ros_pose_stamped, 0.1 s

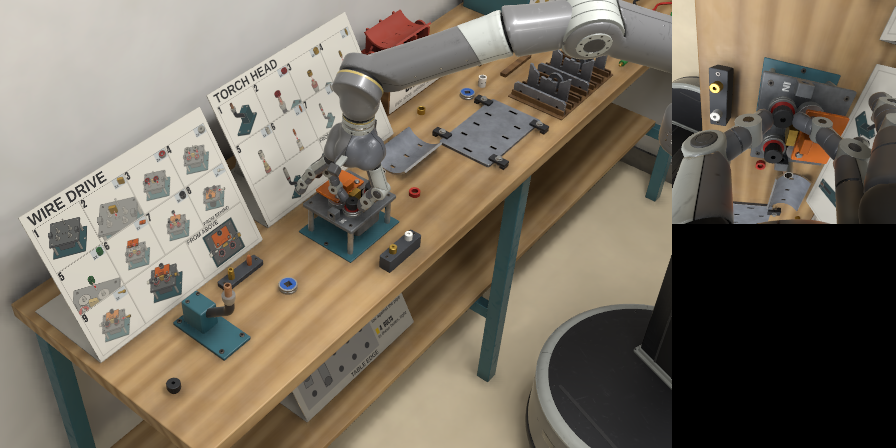R 731 -288 979, 2 -4 -100, 52 -86 5, 21, tips 0 -24 176, 30 101 174, 0 20 178, -30 99 175. Base. Camera 1447 955 2221, -35 -65 -68, -88 48 0
pose: {position: {x: 0.7311, y: -0.2882, z: 0.9790}, orientation: {x: 0.963, y: 0.268, z: 0.005, w: 0.023}}
gripper: {position: 0.0207}
thumb: {thumb_x: 0.0000, thumb_y: -0.0245, thumb_z: 0.1755}
index: {index_x: 0.0303, index_y: 0.1007, index_z: 0.1737}
middle: {middle_x: 0.0000, middle_y: 0.0195, middle_z: 0.1775}
ring: {ring_x: -0.0303, ring_y: 0.0986, ring_z: 0.1749}
base: {forward: 0.0000, left: 0.0000, turn_left: 0.000}

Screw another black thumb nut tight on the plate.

pose: {position: {x: 0.7328, y: -0.2867, z: 0.9792}, orientation: {x: 0.963, y: 0.268, z: 0.006, w: 0.022}}
gripper: {position: 0.0239}
thumb: {thumb_x: 0.0000, thumb_y: -0.0265, thumb_z: 0.1755}
index: {index_x: 0.0303, index_y: 0.1021, index_z: 0.1737}
middle: {middle_x: 0.0000, middle_y: 0.0208, middle_z: 0.1774}
ring: {ring_x: -0.0303, ring_y: 0.0988, ring_z: 0.1750}
